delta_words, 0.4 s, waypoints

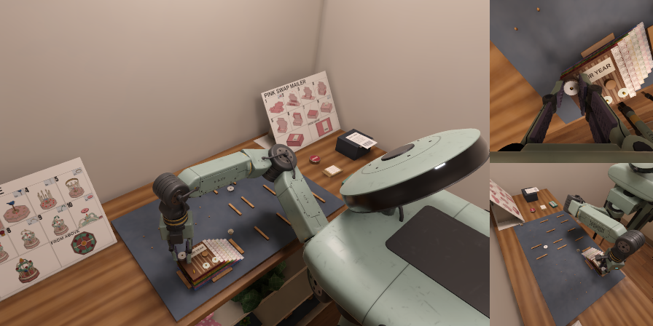R -177 780 608, 0 100 0, 99 0 12, 24. Base. Camera 1685, 0 60 80, 100 -1 0

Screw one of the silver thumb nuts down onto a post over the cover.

R right 0 cw 29 close 4 B500500500
